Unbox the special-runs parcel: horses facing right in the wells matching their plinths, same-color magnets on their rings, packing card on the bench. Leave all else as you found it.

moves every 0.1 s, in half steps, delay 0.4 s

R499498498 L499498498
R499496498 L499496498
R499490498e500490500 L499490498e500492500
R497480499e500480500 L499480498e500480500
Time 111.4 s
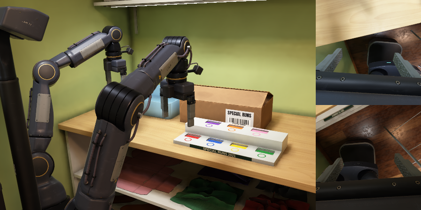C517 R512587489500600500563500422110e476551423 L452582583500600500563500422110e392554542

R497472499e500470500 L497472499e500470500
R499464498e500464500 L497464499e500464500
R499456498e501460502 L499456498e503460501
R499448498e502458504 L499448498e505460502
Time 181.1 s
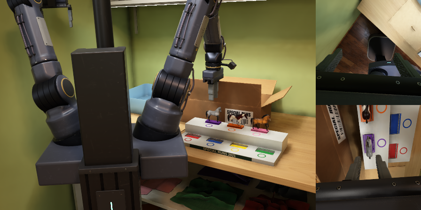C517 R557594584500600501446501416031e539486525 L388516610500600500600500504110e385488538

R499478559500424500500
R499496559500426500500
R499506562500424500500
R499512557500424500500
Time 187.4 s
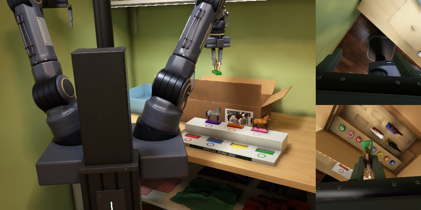C517 R568567616500600500600500502017e546494542 L388516610500600500600500504110e385488538

R529500392498572501500
R529500392498572501500
R529500392500572500500
R531500391500574500500
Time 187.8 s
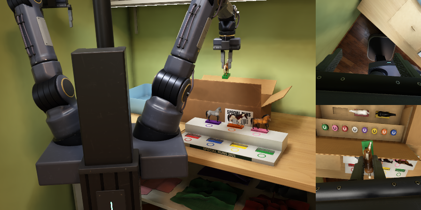C517 R574567596500600500590500457017e543489529 L388516610500600500600500504110e385488538

R530504394500572500500
R531508391498574501500
R530514394497570499500
R528522395499570498500
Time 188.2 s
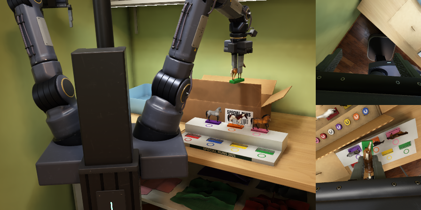C517 R581568574500600500555500417017e537485515 L388516610500600500600500504110e385488538

R527532397500568500500
R526540403500564500500
R525556410500560500500
R523572423499552498500
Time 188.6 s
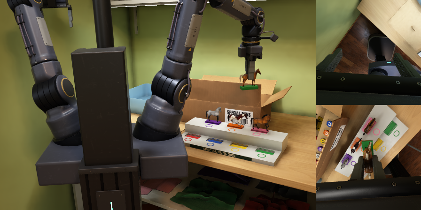C517 R588570551500600500504500400017e530484507 L388516610500600500600500504110e385488538

R516588440497540499500
R511598460498526501500
R507602478500514500500
R503604492
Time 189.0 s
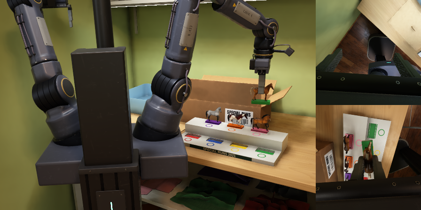C517 R594583530500600500455500411017e530483510 L388516610500600500600500504110e385488538

R498600496
R497594499
R499566498
R499532498
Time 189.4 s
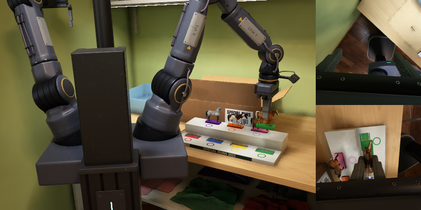C517 R595602524499600499443499418017e540486519 L388516610500600500600500504110e385488538

R499504498
hold
hold
hold
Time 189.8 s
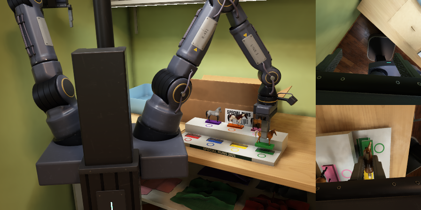C517 R595620524500600499444499417017e554494529 L389516610500600500600500504110e385488538

R502508508498500492500
R507516517495500487500
R505518513493500488500
R502512504496500493500
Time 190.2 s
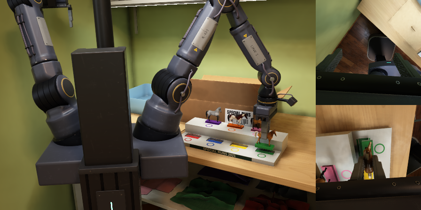C517 R595620524500600499444499417017e554495529 L388516610500600500600500504110e385488538

R497510499
R497508499
R497506499501500502500
R497504499505500504500
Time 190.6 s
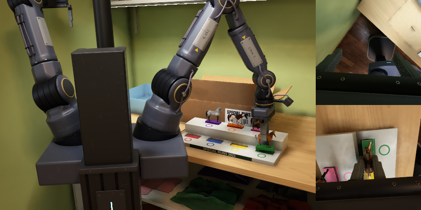C517 R596623527507600496444501417017e555496531 L388516610500600500600500504110e385488538

R501506497506500508500
R502508495508500511500
hold
hold
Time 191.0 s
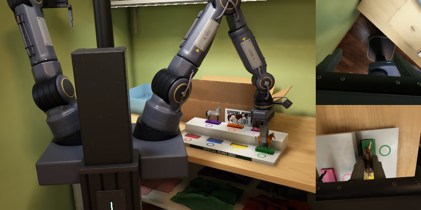C517 R596625527507600496444501417017e556497532 L388516610500600500600500504110e385488538

R497500499
hold
R499500498501500502514
hold
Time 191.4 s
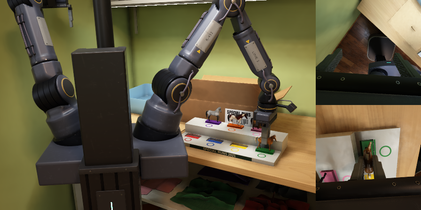C517 R597626526501600501444501417017e559498530 L388516610500600500600500504110e385488538

hold
hold
hold
hold
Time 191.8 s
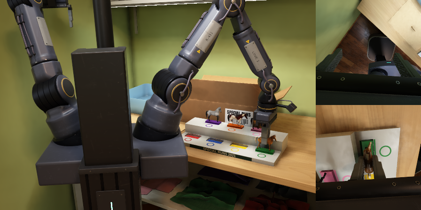C517 R597626526500600501444501417017e559499531 L388516610500600500600500504110e385488538

hold
hold
R499492498
R499460498
R499424498
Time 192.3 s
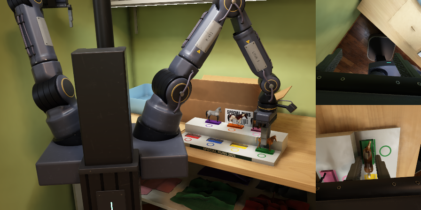C517 R596626527500600501444501417031e559499531 L388516610500600500600500504110e385488538

R498402501
R498392505
R499394519
R501396536500498500500
